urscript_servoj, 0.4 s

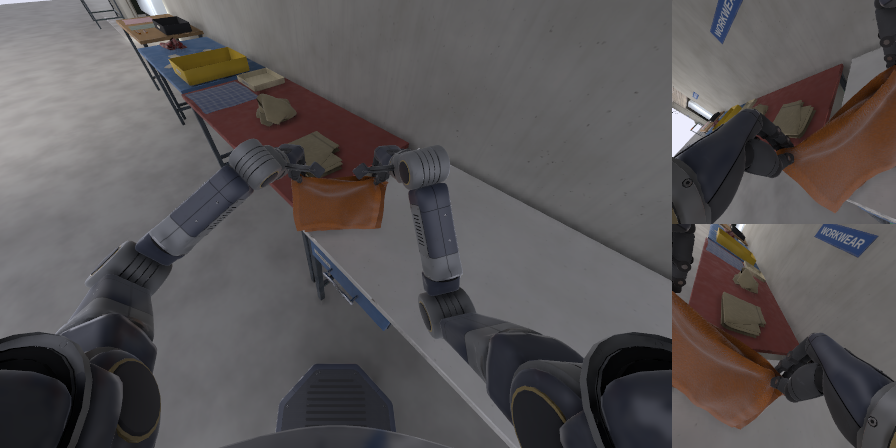R joints 4 39 -18 100 4 -83 10, 599 -117 1073, 31 4 -95, 94 12 31, 3, tips 20 35 125, 22 55 127, 4 50 127, -13 47 122, -27 49 110. L joints 34 63 -67 99 27 -73 43, 603 100 1073, 30 -5 -95, -94 15 -31, 1, tips 15 -37 124, 22 -53 126, 5 -51 125, -13 -47 121, -27 -49 109. Torso joints 627. Base. Head 0 52. Camera 108 -1 1482, 62 0 -78, 0 -100 0
servoj([0.0734, 0.6818, -0.3099, 1.7520, 0.0747, -1.4456, 0.1773]) # right
rq_move(248) # right
set_thumb([0.020, 0.035, 0.125]) # right
set_index([0.022, 0.055, 0.127]) # right
set_middle([0.004, 0.050, 0.127]) # right
set_ring([-0.013, 0.047, 0.122]) # right
set_little([-0.027, 0.049, 0.110]) # right
servoj([0.5862, 1.1055, -1.1763, 1.7209, 0.4740, -1.2746, 0.7454]) # left
rq_move(253) # left
set_thumb([0.015, -0.037, 0.124]) # left
set_index([0.022, -0.053, 0.126]) # left
set_middle([0.005, -0.051, 0.125]) # left
set_ring([-0.013, -0.047, 0.121]) # left
set_little([-0.027, -0.049, 0.109]) # left
set_torso([0.627])
set_base([0.000, 0.000, 0.0000])
set_head([0.0003, 0.9001])

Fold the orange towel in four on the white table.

servoj([0.0725, 0.6819, -0.3103, 1.7503, 0.0743, -1.4436, 0.1776]) # right
rq_move(254) # right
set_thumb([0.021, 0.077, 0.101]) # right
set_index([0.018, 0.025, 0.113]) # right
set_middle([0.005, 0.036, 0.118]) # right
set_ring([-0.012, 0.047, 0.122]) # right
servoj([0.5870, 1.1057, -1.1760, 1.7189, 0.4751, -1.2740, 0.7440]) # left
rq_move(255) # left
set_thumb([0.021, -0.078, 0.101]) # left
set_index([0.018, -0.027, 0.113]) # left
set_middle([0.005, -0.040, 0.119]) # left
set_ring([-0.013, -0.046, 0.121]) # left
set_base([-0.022, -0.068, 0.1665])
set_head([-0.0017, 0.8999])
